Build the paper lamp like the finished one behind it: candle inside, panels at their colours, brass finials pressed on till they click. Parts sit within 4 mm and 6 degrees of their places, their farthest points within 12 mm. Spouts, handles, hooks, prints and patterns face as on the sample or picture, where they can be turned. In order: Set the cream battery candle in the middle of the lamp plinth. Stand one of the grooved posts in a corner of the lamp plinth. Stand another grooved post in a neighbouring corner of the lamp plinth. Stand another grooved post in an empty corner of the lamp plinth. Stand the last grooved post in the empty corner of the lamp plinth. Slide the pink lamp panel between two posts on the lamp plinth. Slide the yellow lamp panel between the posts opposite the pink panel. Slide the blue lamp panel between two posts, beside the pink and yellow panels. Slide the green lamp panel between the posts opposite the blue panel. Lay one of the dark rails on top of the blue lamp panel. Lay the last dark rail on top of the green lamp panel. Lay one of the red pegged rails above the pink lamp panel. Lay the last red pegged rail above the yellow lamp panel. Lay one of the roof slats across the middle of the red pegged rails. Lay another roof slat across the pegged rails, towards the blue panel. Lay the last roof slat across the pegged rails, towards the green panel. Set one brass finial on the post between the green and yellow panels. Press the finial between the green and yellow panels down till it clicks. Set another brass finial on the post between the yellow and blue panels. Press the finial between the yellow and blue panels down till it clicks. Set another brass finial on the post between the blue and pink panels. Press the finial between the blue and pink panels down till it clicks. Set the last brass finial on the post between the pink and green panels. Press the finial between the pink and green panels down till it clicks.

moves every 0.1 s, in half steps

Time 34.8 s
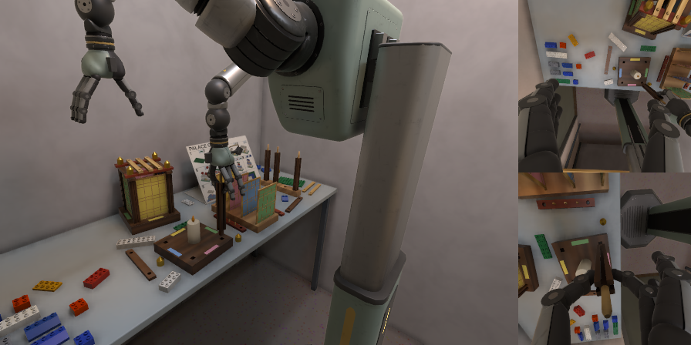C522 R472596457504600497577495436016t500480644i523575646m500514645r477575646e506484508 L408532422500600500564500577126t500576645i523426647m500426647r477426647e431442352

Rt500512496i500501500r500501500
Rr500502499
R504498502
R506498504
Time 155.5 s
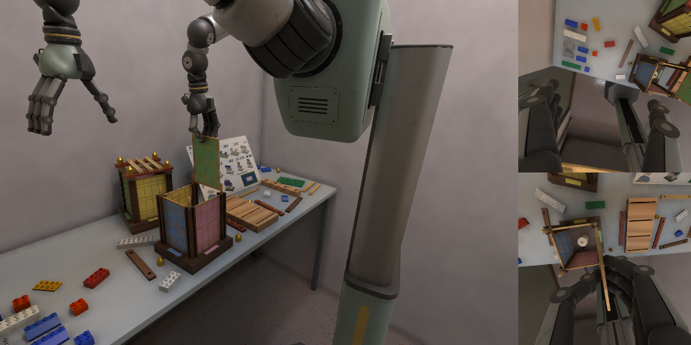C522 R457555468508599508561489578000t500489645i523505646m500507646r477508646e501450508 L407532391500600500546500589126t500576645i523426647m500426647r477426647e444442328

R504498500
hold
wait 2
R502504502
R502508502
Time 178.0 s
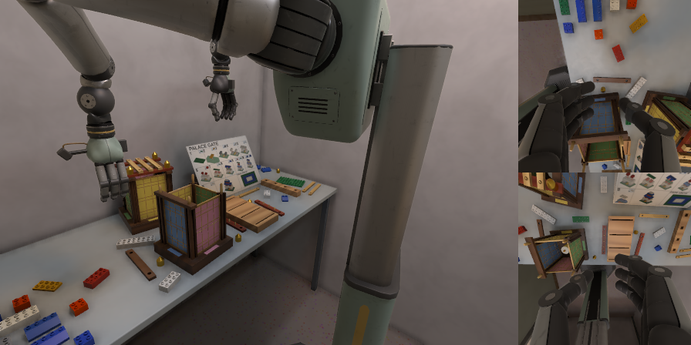C522 R468541507501600500556499583031t500474645i523524646m500523647r477523646e534448534 L407583410500600499429501570035t500530645i523477647m500477647r477477647e426473349

R541456584500500500500e564482516 L500540514502464502500t500494499i500502499m500502499r500502499
R537464576e554496516 L500540514500464500500t500486496i500506498m500506498r500506498
R530474566e540500512 L502540514500464500500t500498500i500498500m500498500r500498500
R522484548502500500500e524500508 L502540514500466500500t500502501
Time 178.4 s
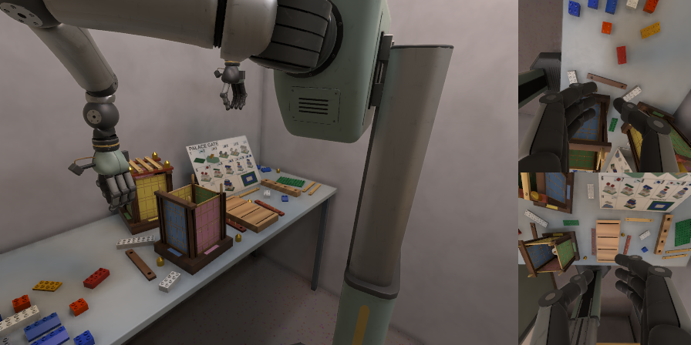C522 R476533524500600500556500583031t500474645i523524646m500523647r477523646e547446537 L407592414500600500412500548024t500521643i523480646m500480646r477480646e425480353

R514492530e512502504 L500540512500464500500i500496501m500496501r500496501
R508498514e502502502 L500540512500464500500
Re496498498 L502540512502464502500
L502542512502464502500
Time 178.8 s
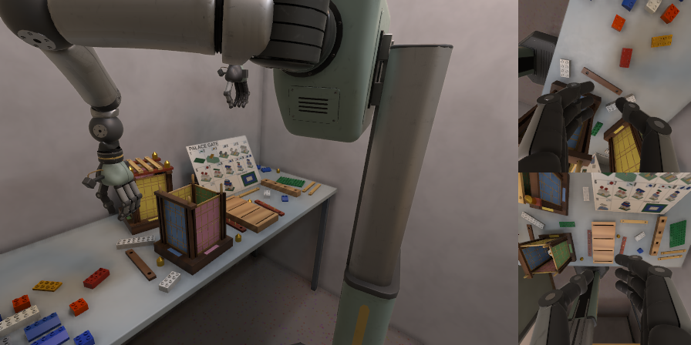C522 R478533529500600500556500583031t500474645i523524646m500523647r477523646e550446538 L407601417500600500403500523032t500526645i523476646m500476646r477476646e424488357

R502498496 L502542512500464500500
L500542516500464500500
L500542516500466500500
L502544514500466500500
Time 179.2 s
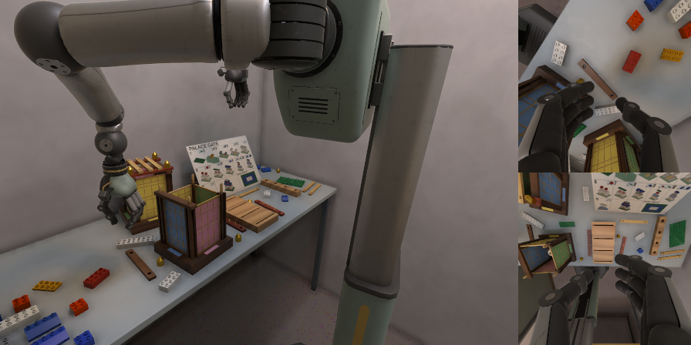C522 R478533528500600501556499583031t500474645i523524646m500523647r477523646e550446538 L407611421501600499400501496032t500526645i523476646m500476646r477476646e425496362

L502544514502464502500
L502546514502464502500
L502546514500464500500
L502548514500464500500
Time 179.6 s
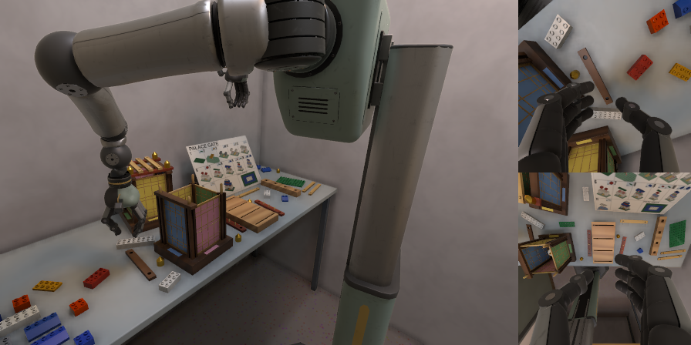C522 R478533528500600501556499583031t500474645i523524646m500523647r477523646e550446538 L407621424500600500405500469032t500526645i523476646m500476646r477476646e426505367

L500550516500464500500
L500552518500464502500
L500554518502464502500
L502558516502466502500
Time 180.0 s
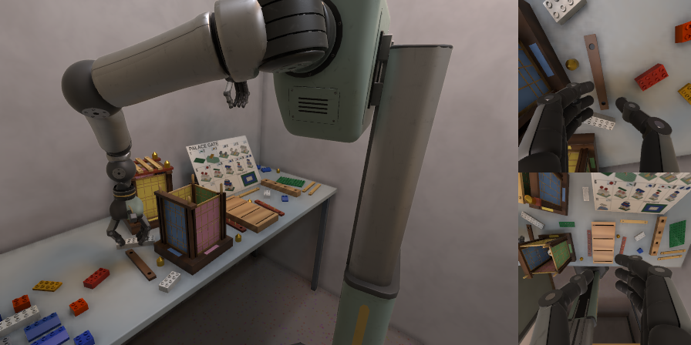C522 R478533528500600501556499583031t500474645i523524646m500523647r477523646e550446538 L407633428500600500417500444032t500526645i523476646m500476646r477476646e430515373

L502556516500468500500
L502548512500472500500
L502536508502480502500
L502518504502490502500
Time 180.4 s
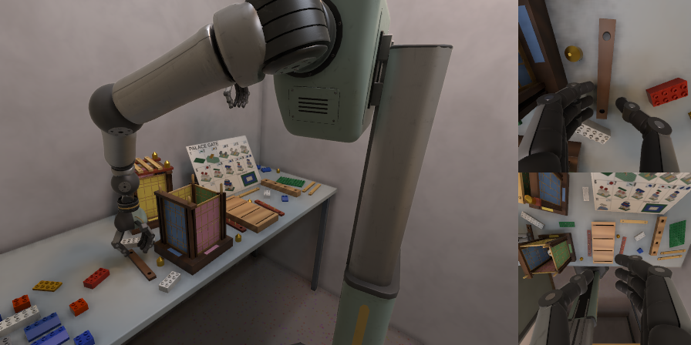C522 R478533529500600501556499583031t500474645i523524646m500523647r477523646e550446538 L407644432500600500430500428032t500526645i523476646m500476646r477476646e435524380

L500504498
L500498496500500500500
L502498496
hold
hold
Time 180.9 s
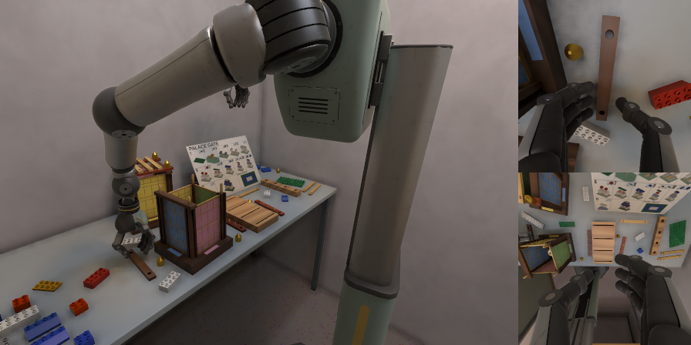C522 R478533528500600501556500583031t500474645i523524646m500523647r477523646e550446538 L407644432500600500431500427032t500526645i523476646m500476646r477476646e436525381

hold
R500498496
R500498494 L500498496
hold
L502498496
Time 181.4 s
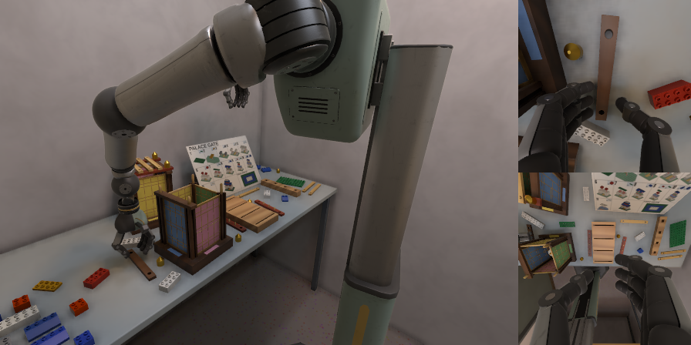C522 R477533528500600501556499583031t500474645i523524646m500523647r477523646e549446538 L406644432500600500431500427032t500526645i523476646m500476646r477476646e436525381

R502498496
hold
L506502496
L512510492
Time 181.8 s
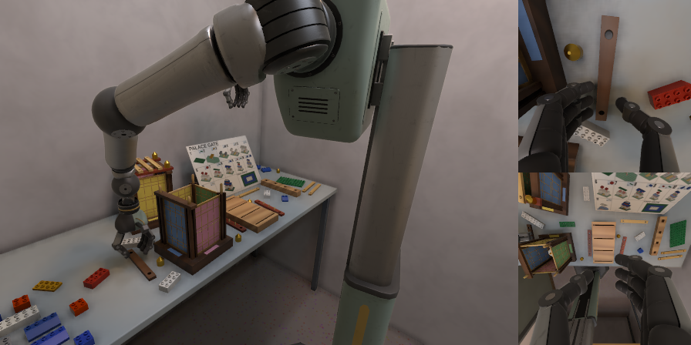C522 R478533528500600501556499583031t500474645i523524646m500523647r477523646e549446538 L407645431500600500431500427032t500526645i523476646m500476646r477476646e436525381

L514520492e506508510
L510524494e512512518
L504522496e514518520
L504524498
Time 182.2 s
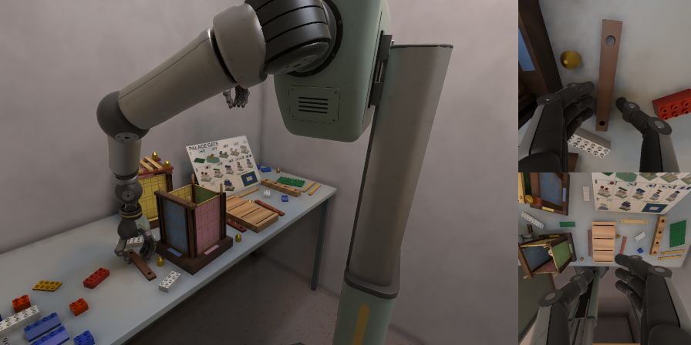C522 R477532528500600501556499583031t500474645i523524646m500523647r477523646e549446538 L409650430500600500431500427032t500526645i523476646m500476646r477476646e437527382

L502518498
L502506498
hold
L502500496t500499500i500501500m500501500r500501500
Lt500496500i500505500m500505500r500505500
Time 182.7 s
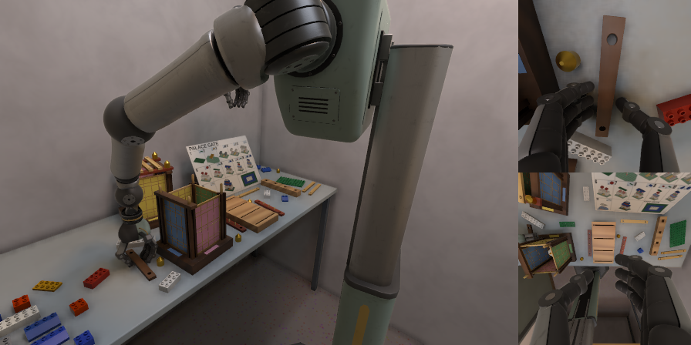C522 R478533528500600501556500583031t500474645i523524646m500523647r477523646e549446538 L409652431500600500431500427031t500526645i523476646m500476646r477476646e439529383

hold
Lt500496500r500505500
Lt500496500i500505500m500505500r500505500
Lt500496500r500505500
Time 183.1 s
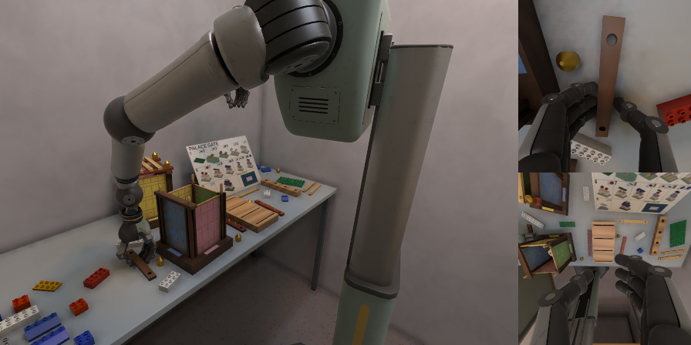C522 R478533528500600501556500583031t500474645i523524646m500523647r477523646e549446538 L409652430500600500431500427022t500522645i523482646m500482646r477482647e439529383

Lt500496500i500504500m500505500r500505500
Lt500501500i500502500m500501500r500499500
Lt500497499r500501500
Lt500494498i500502499m500502499r500502499
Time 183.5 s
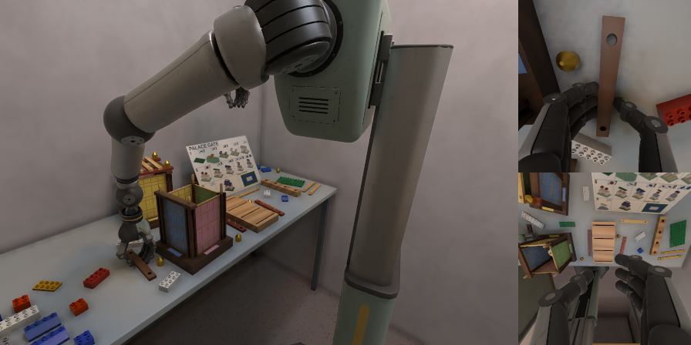C522 R478533528500600501556500583031t500474645i523524646m500523647r477523646e549446538 L409652430500600500431500427021t500522645i523483647m500483647r477483647e439529383

L502498496r500503499
L502492496
L500484498m500503499r500503499
L500476498i500503499
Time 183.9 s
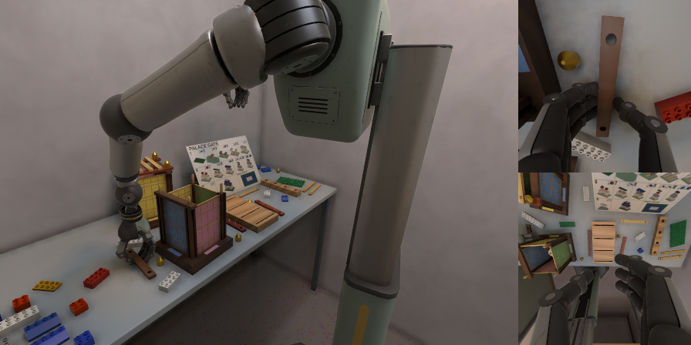C522 R477533528500600501556499583031t500474645i523524646m500523647r477523646e549446538 L408650430500600500431500427020t500521645i523483646m500483647r477483647e438528382

L502470498
L504468496
L502466498
L502478498
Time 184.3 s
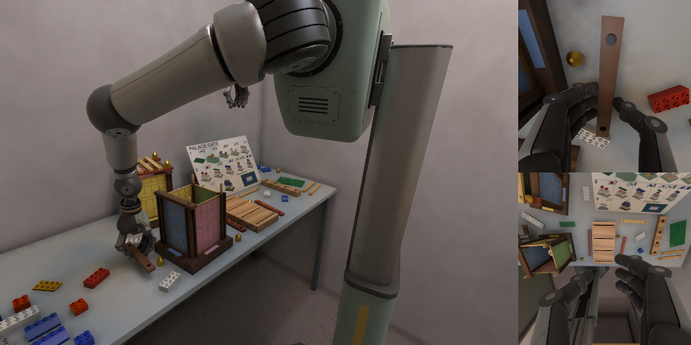C522 R478533528500600501556499583031t500474645i523524646m500523647r477523646e549446538 L409644430500600500431500427020t500521645i523483646m500483646r477483647e434524379

L502492498
hold
R502498498
L502496498
L502482498
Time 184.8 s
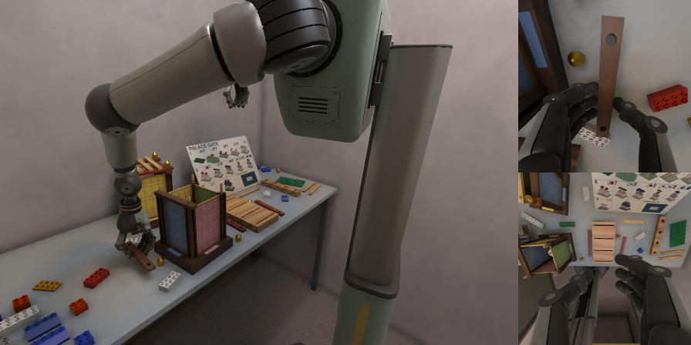C522 R477533528500600501556499583031t500474645i523524646m500523647r477523646e549446538 L409643430500600500431500428020t500521645i523483646m500483646r477483647e434523378

L502464498
L500440498
L502422498
L502408496
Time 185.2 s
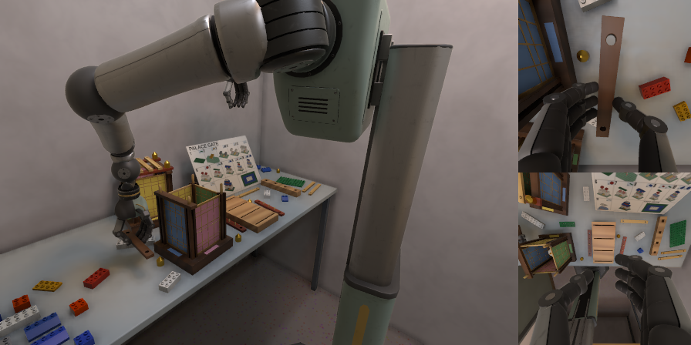C522 R477533528500600501556499583031t500474645i523524646m500523647r477523646e549446538 L409629430500600500431500428020t500521645i523483646m500483646r477483647e430516373

L502404498
L502402498e482442486
L504400500
L504400498
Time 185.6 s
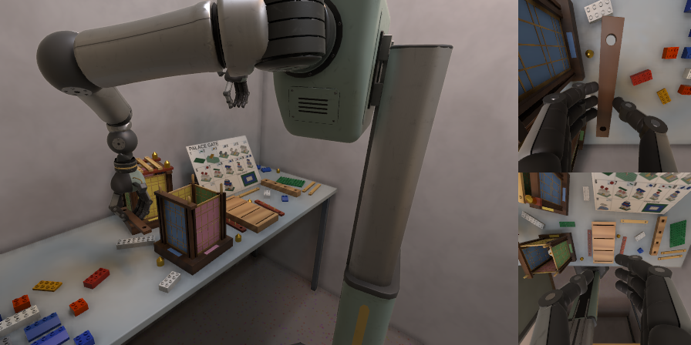C522 R477533528500600501556499583031t500474645i523524646m500523647r477523646e549446538 L409608430499600500431500428020t500521645i523483646m500483646r477483647e426504367

L508404502500498498500
L514412508500496498500
L520420514500496500500e498450504
L528430522500496500500e498440520
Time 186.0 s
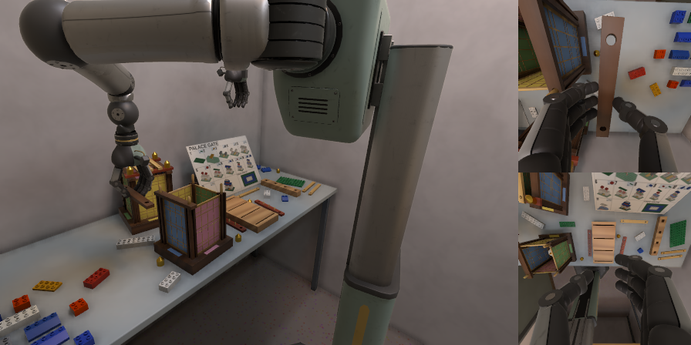C522 R477532528500600501556499583031t500474645i523524646m500523647r477523646e549446538 L412590433500600501433500426020t500521645i523483646m500483646r477483647e425493364

L534442528500496498500e502438530
L542454536502496498500e506442538
L552464542502496500500e506460538
L562474548502496500500e508482546
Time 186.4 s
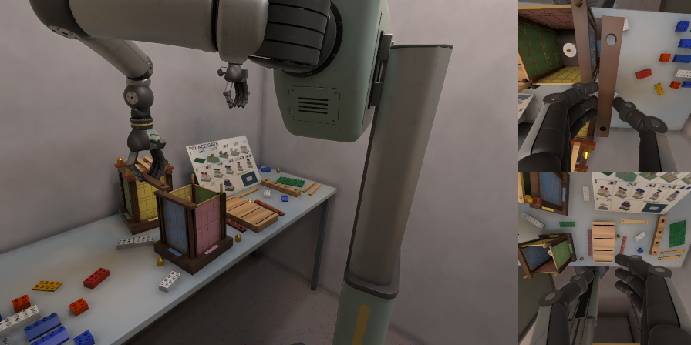C522 R477532528500600501556499583031t500474645i523524646m500523647r477523646e549446538 L422581441500600502435501424020t500521645i523483646m500483646r477483647e426481370

L568484556502496498500e512486560
L574496561502494498500e516484568
L580502567502494500500
L582506565502494500500
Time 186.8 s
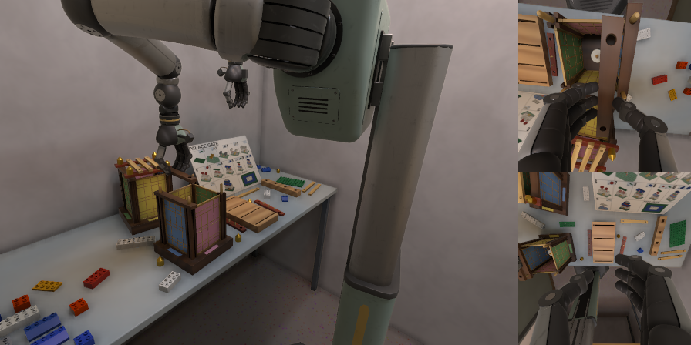C522 R477533528500600501556499583031t500474645i523524646m500523647r477523646e549446538 L436580453500600502438502422020t500521645i523483646m500483646r477483647e429478384

L582508565502494500500
L572510557502496500500
L560512548502498500500
L542514534502498500500
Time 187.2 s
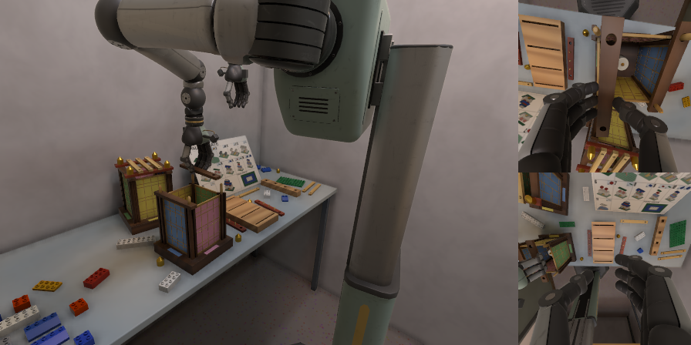C522 R478533528500600501556500583031t500474645i523524646m500523647r477523646e549446538 L453583468500600503441503419020t500521645i523483646m500483646r477483647e434483398

L528514520e514506528
L512506506e508502514
L504500500e502500504
hold
